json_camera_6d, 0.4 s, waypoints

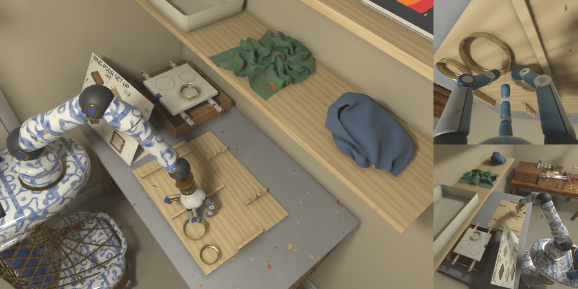R -56 262 1254, 26 73 63, 44 -67 59, 24, tips 0 -20 147, 17 10 147, -18 10 146. Base. Camera 1185, 8 -63 -78
{"arm": {"position": [-0.056, 0.262, 1.254], "rotation": [-0.857, -0.126, 0.499, 0.443, -0.673, 0.592], "gripper": 0.024, "thumb": [0.000, -0.020, 0.147], "index": [0.017, 0.010, 0.147], "middle": [-0.018, 0.010, 0.146]}, "base": [0.000, 0.000, 0.000]}

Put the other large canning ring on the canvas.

{"arm": {"position": [-0.057, 0.270, 1.265], "rotation": [-0.857, -0.126, 0.499, 0.443, -0.674, 0.592], "gripper": 0.014, "thumb": [0.000, -0.015, 0.147], "index": [0.013, 0.007, 0.147], "middle": [-0.014, 0.008, 0.146]}, "base": [0.000, 0.000, 0.000]}
